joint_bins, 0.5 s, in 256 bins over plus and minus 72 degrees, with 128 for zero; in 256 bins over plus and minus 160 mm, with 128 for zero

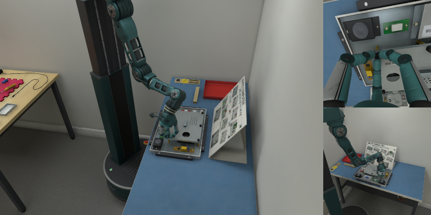R joints 1 14 77 -40 -94 -85, 448 -76 71, 0 0 -100, 13 99 0, 10, tips 0 -14 151, 12 7 152, -10 6 151. Torso joints 825. Base. Camera 1135 -799 1043, -56 55 -62, 73 68 -5

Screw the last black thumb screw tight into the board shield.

135 108 154 153 188 31 30 128 124 128 131 130 128 126 129 128 128 128 128 128
